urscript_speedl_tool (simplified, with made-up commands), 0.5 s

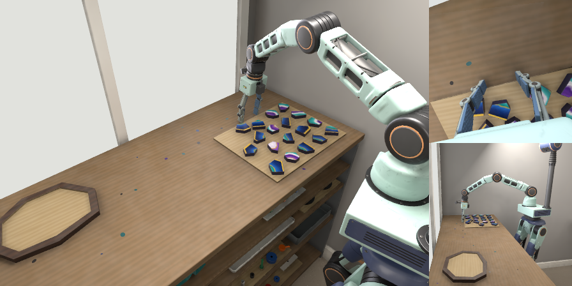R 136 730 1158, -6 100 7, 76 0 65, 80. Base. Camera 754, -1 61 80, 100 1 0

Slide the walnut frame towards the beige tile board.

speedl(in_tool([0.006, -0.026, -0.074, 0.01, 0.03, -0.05]), a=5)
rq_move(166)
set_base([0.000, 0.000, 0.000])
